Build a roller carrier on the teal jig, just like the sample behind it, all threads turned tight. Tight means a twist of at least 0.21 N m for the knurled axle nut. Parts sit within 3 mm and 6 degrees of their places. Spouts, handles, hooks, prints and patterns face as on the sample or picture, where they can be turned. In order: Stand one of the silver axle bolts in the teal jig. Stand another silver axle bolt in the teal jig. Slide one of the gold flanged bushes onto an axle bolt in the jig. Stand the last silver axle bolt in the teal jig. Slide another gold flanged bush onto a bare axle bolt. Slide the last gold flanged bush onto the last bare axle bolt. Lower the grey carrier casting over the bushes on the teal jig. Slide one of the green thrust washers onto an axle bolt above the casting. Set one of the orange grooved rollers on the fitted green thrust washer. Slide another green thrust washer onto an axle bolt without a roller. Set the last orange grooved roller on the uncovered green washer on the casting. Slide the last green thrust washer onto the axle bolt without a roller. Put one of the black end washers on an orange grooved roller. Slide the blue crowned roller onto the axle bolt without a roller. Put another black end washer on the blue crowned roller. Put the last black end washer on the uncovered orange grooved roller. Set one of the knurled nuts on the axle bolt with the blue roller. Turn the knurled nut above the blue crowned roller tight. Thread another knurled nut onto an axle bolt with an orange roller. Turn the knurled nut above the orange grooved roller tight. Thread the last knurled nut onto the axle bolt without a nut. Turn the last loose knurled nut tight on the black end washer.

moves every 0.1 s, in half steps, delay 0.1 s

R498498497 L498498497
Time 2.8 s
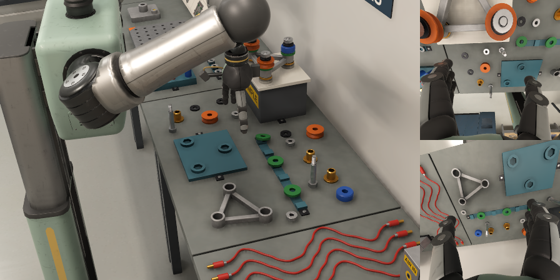C535 R508708580499600500486500599126t500425645i523574647m500574647r477574647e510612510 L510706673499600500514500401126t500576645i523426647m500426647r477426647e444606696

B499505503
B498516511
B495530520
B493540527
B492545530
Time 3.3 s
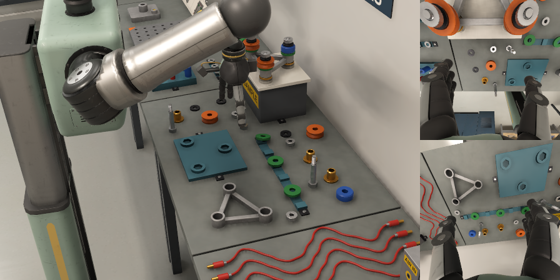C535 R505708591499600500482499598126t500425645i523574647m500574647r477574647e509612519 L503706684499600501518501402126t500576645i523426647m500426647r477426647e438606703

B493541528
B495531522
B498516512
hold
hold
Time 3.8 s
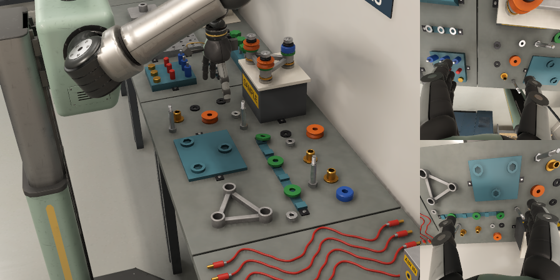C535 R496708618500600499474501597126t500425645i523574647m500574647r477574647e507612546 L487707711500600499526499403126t500576645i523426647m500426647r477426647e420605724

hold
hold
hold
hold
L497498499
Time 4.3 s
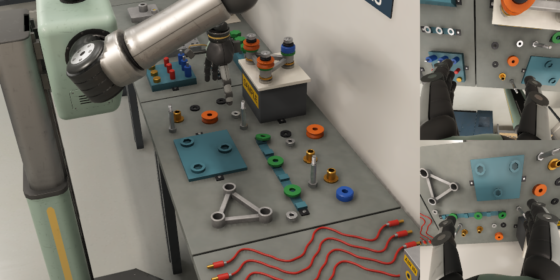C535 R497708616499600499475501597126t500425645i523574647m500574647r477574647e507612546 L488706709499600500525500403126t500576645i523426647m500426647r477426647e420606723

hold
hold
hold
hold
L495498503
